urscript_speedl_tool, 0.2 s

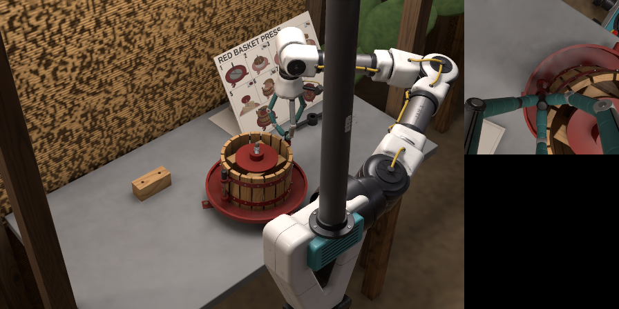R 140 1236 1484, 0 100 -1, -77 0 -64, 11, tips 0 -11 199, 10 7 199, -10 6 199. Base. Camera 1422, -1 66 75, 100 1 0

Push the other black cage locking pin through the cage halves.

speedl(in_tool([-0.001, -0.001, 0.014, 0.00, 0.00, 0.00]), a=5)
rq_move(255)
set_thumb([0.000, 0.000, 0.000])
set_index([0.000, 0.000, 0.000])
set_middle([0.000, 0.000, 0.000])
set_base([0.000, 0.000, 0.00])
